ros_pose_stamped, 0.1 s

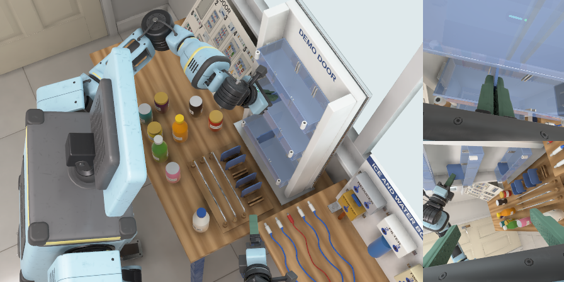R 474 -191 422, 19 87 -46, 6 -48 -88, 110. L 624 226 416, 74 22 -64, 29 -96 0, 3. Base. Camera 253 -499 1712, 11 42 -90, 98 -18 4
right_pose: {position: {x: 0.4737, y: -0.1913, z: 0.4220}, orientation: {x: -0.854, y: 0.023, z: -0.098, w: 0.510}}
right_gripper: {position: 0.1100}
left_pose: {position: {x: 0.6236, y: 0.2255, z: 0.4155}, orientation: {x: -0.896, y: -0.131, z: -0.421, w: 0.062}}
left_gripper: {position: 0.0030}
base: {forward: 0.0000, left: 0.0000, turn_left: 0.000}

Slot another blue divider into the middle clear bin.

right_pose: {position: {x: 0.4741, y: -0.1912, z: 0.4225}, orientation: {x: -0.854, y: 0.023, z: -0.099, w: 0.510}}
left_pose: {position: {x: 0.6241, y: 0.2268, z: 0.4156}, orientation: {x: -0.897, y: -0.135, z: -0.417, w: 0.063}}
left_gripper: {position: 0.0000}
base: {forward: 0.0000, left: 0.0001, turn_left: 0.000}
